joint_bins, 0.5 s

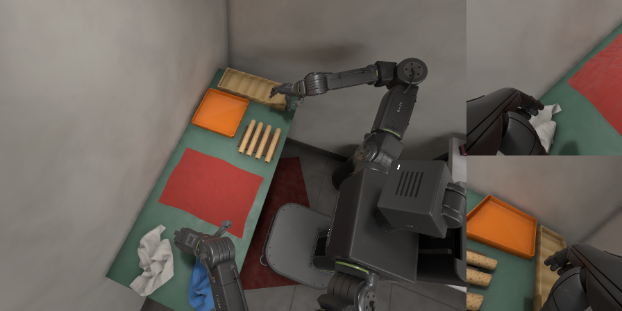R joints 25 110 -25 127 72 -54 65, 419 -422 949, 7 8 -99, 92 -38 3, 81, tips 13 -10 103, 18 89 104, 3 90 105, -11 90 102, -24 88 86. L joints 122 57 -115 114 75 -65 61, 523 214 982, 1 1 -100, -100 0 -1, 81, tips 13 10 103, 18 -89 104, 3 -90 105, -11 -90 102, -24 -88 86. Torso joints 606. Base. Camera 384 213 1783, 15 -36 -92, -93 -36 -1

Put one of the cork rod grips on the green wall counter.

254 72 8 140 106 96 120 255 128 128 128 128 128 128 128 128 128 128 128 128 128 128 128 128 128 128 128 128 128 128 255 128 128 128 128 128 128 128 128 128 128 128 128 128 128 128 128 128 128 128
